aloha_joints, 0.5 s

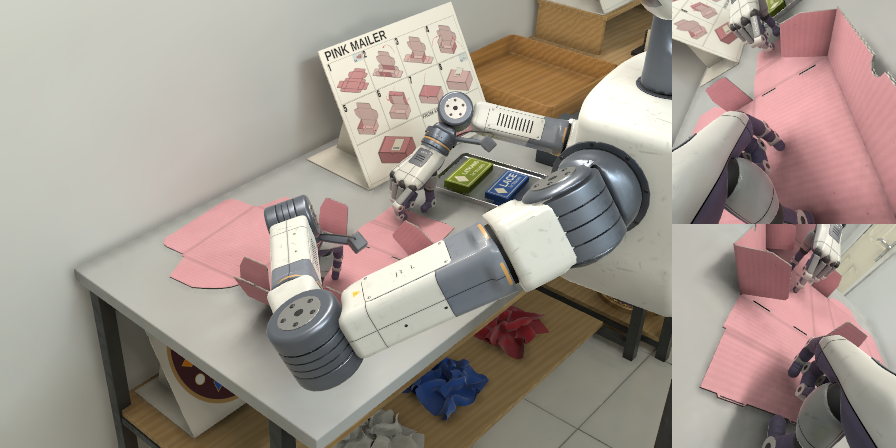R joints 28 37 -28 87 83 -75 -62, 525 -193 6, 3 13 -99, 17 98 13, 28, tips 16 17 107, 16 77 108, 6 44 75, -10 40 66, -21 39 59. L joints 54 42 -71 95 83 -53 -32, 521 99 17, 1 -1 -100, -26 97 -1, 50, tips 16 -1 124, 15 -88 126, 6 -44 72, -10 -40 64, -21 -39 58. Torso joints 670. Base. Camera -240 1121 967, 49 -68 -54, -81 -59 0
[0.947, 0.728, -1.244, 1.654, 1.443, -0.917, -0.566, 0.52, 0.016, -0.001, 0.124, 0.015, -0.088, 0.126, 0.006, -0.044, 0.072, -0.010, -0.040, 0.064, -0.021, -0.039, 0.058, 0.493, 0.643, -0.490, 1.521, 1.449, -1.315, -1.090, 0.30, 0.016, 0.017, 0.107, 0.016, 0.077, 0.108, 0.006, 0.044, 0.075, -0.010, 0.040, 0.066, -0.021, 0.039, 0.059, 0.670, 0.000, 0.000, 0.000]

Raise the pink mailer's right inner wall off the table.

[0.926, 0.719, -1.254, 1.620, 1.447, -0.903, -0.596, 0.49, 0.015, -0.004, 0.124, 0.015, -0.089, 0.125, 0.006, -0.044, 0.072, -0.010, -0.040, 0.065, -0.021, -0.039, 0.058, 0.500, 0.616, -0.507, 1.509, 1.426, -1.302, -1.079, 0.30, 0.016, 0.017, 0.107, 0.017, 0.077, 0.108, 0.006, 0.044, 0.074, -0.010, 0.040, 0.066, -0.021, 0.039, 0.060, 0.669, 0.000, 0.000, 0.000]
